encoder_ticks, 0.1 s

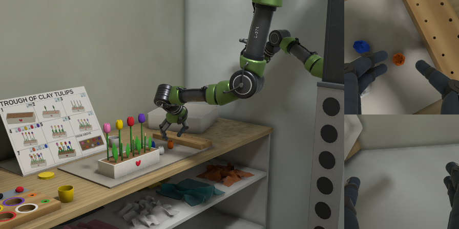R joints 4 -12 130 0 -75 0, 572 -253 372, 99 -7 -12, 12 0 99, 126, tips 0 -75 146, 12 74 147, -12 74 147. L joints 20 4 79 47 -93 36, 534 248 74, 46 -19 -87, -37 -93 0, 43, tips 0 31 146, 12 -29 146, -12 -30 146. Torso joints 776. Base. Camera -872 1472 611, 73 -64 -23, -66 -75 0
2089,1908,3527,2043,1200,2050,126,0,-75,146,12,74,147,-12,74,147,2272,2091,2949,2588,988,2454,43,0,31,146,12,-29,146,-12,-30,146,776,0,0,2048

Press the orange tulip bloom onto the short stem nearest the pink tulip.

2089,1908,3527,2043,1200,2050,126,0,-75,146,12,74,147,-12,74,147,2272,2092,2947,2588,989,2454,43,0,31,146,12,-30,146,-12,-30,146,776,0,0,2048
